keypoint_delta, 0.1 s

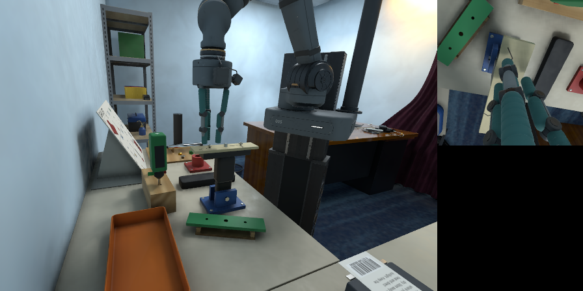R -17 146 570, 1 100 0, -99 1 14, 30. Base. Camera 1169, 1 28 96, 100 -5 0

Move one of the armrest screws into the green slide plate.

R500513500500500500500500500 B500500500
